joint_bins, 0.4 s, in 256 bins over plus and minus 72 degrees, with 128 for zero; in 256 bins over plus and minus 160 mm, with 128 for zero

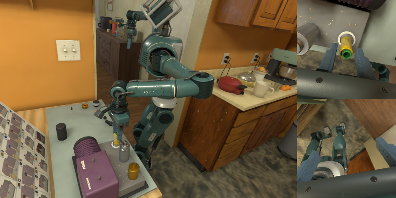R joints 0 123 35 136 -44 86 -125, 252 -243 346, 0 0 -100, 0 -100 0, 110. L joints 86 117 -97 120 86 -80 33, 221 518 124, 0 0 -100, 50 -87 0, 35. Torso joints 464. Base. Camera 157 1067 604, -8 -88 -47, -99 1 13

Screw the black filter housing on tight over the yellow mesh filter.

128 128 128 128 128 128 128 255 127 108 139 120 133 119 145 133 128 128 128 128
